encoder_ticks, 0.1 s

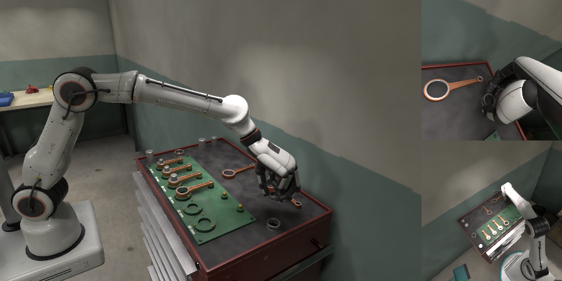R joints 22 23 84 -36 48 28, 701 -305 68, 0 1 -100, 65 -76 0, 28, tips 21 42 177, 34 91 178, 9 92 178, -14 59 81, -31 59 73. Torso joints 475. Base. Camera 197 -810 562, 44 80 -41, 87 -48 -1
2301,2311,3006,1633,2596,2371,28,21,42,177,34,91,178,9,92,178,-14,59,81,-31,59,73,475,0,0,2048

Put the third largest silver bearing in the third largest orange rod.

2289,2227,3096,1649,2600,2353,13,22,53,174,33,85,176,9,87,176,-14,60,80,-30,59,73,475,0,0,2048
